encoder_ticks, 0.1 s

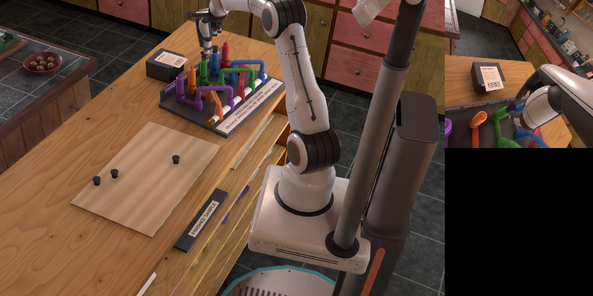R joints 53 35 78 -16 33 3, 523 -615 184, 1 -2 -100, 51 -86 2, 18, tips 21 39 177, 22 95 178, 9 62 105, -14 57 94, -30 55 85. Torso joints 575. Base. Camera 84 1125 1234, 15 -74 -65, -97 -23 5
2656,2450,2939,1860,2425,2083,18,21,39,177,22,95,178,9,62,105,-14,57,94,-30,55,85,575,0,0,2048

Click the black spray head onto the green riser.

2656,2450,2938,1860,2425,2084,10,21,45,177,22,90,178,9,61,105,-14,57,94,-30,55,85,575,0,0,2048
